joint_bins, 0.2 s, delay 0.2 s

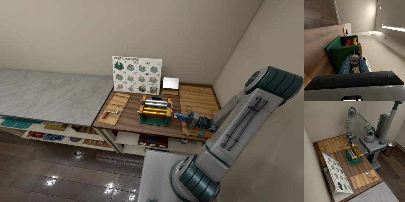R joints 36 43 6 137 67 86 92, 376 52 100, 17 99 0, 1 0 100, 27. Torso joints 509. Base. Camera 1 161 657, 65 9 -75, 14 -99 0

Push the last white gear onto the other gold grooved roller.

126 128 129 129 130 127 127 0 128 128 128 128
